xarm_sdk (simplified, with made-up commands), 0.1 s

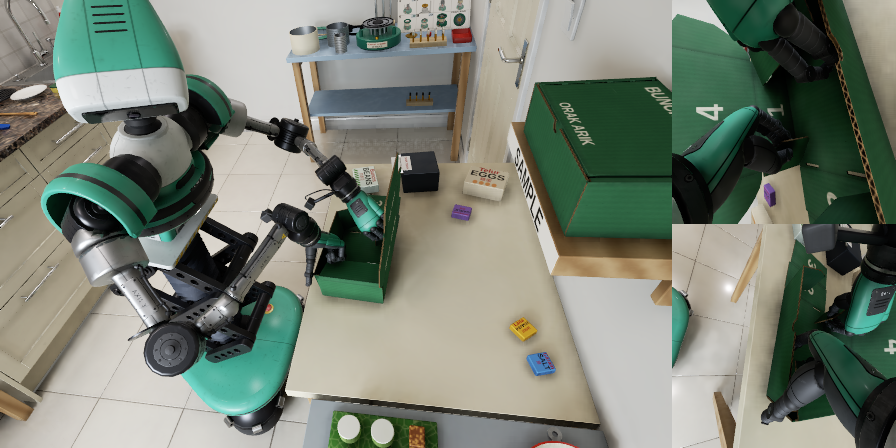R 444 -58 44, 3 -30 -95, 43 87 -26, 96, tips 14 -16 121, 24 104 125, 6 105 125, -10 40 65, -22 39 57. L 570 79 51, 44 34 -84, -48 87 10, 0, tips 14 -38 123, 23 -53 125, 5 -48 125, -10 -43 56, -22 -42 51. Base. Camera 681 -637 784, -22 69 -69, 97 20 -11
right.set_servo_cartesian([444.3, -57.9, 43.6, -164.9, 8.7, 156.1])
right.set_gripper_position(850)
right.move_thumb(14.1, -16.2, 121.3)
right.move_index(23.6, 104.5, 124.7)
right.move_middle(6.3, 105.4, 125.3)
right.move_ring(-9.7, 40.2, 65.0)
right.move_little(-22.0, 39.5, 56.9)
left.set_servo_cartesian([569.6, 79.3, 50.7, 173.0, 32.7, -155.2])
left.set_gripper_position(0)
left.move_thumb(14.4, -38.3, 123.1)
left.move_index(23.4, -52.7, 124.7)
left.move_middle(5.4, -48.2, 125.0)
left.move_ring(-10.1, -42.6, 55.6)
left.move_little(-21.9, -41.7, 50.8)
base.move(0.0, 0.0, 0.0)

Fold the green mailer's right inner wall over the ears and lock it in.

right.set_servo_cartesian([446.1, -57.9, 42.9, -164.9, 8.8, 151.2])
right.move_thumb(14.8, -12.2, 122.7)
right.move_index(23.9, 105.8, 124.2)
right.move_middle(6.1, 106.0, 125.2)
right.move_ring(-9.8, 40.3, 68.5)
right.move_little(-21.0, 39.2, 58.3)
left.set_servo_cartesian([570.0, 79.0, 44.1, 172.4, 32.2, -155.8])
left.move_thumb(10.9, -68.5, 107.8)
left.move_index(19.6, -37.8, 117.9)
left.move_middle(5.3, -40.8, 121.1)
left.move_ring(-10.2, -42.8, 55.4)
left.move_little(-21.3, -41.3, 51.2)
base.move(0.1, -0.2, 0.0)
